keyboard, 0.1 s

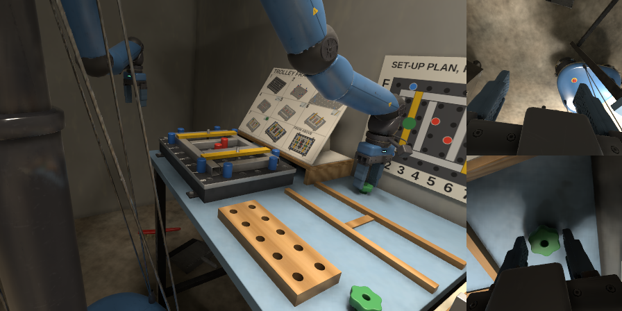R 421 298 678, 0 100 0, 91 0 41, 51. L -410 199 1121, 0 100 0, 82 0 -58, 94. Base. Camera 331, 3 34 94, 100 -9 0

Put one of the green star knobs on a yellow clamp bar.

R> f4
